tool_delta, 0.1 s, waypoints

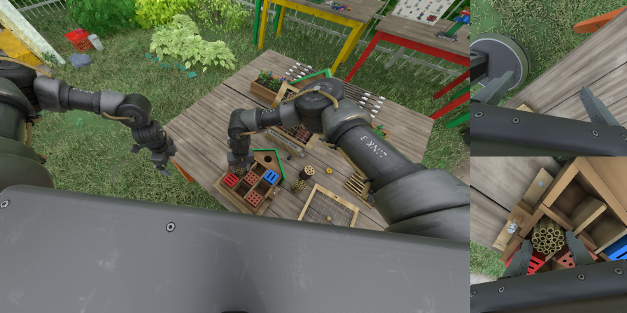R 26 686 306, 3 99 -13, 98 0 21, 57. L -281 617 312, 1 100 0, 6 0 100, 110. Base. Camera 777, 0 88 48, 100 0 0

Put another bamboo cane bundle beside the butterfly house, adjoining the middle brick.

R489520484500500501500 L499499499500501499500 B500500500
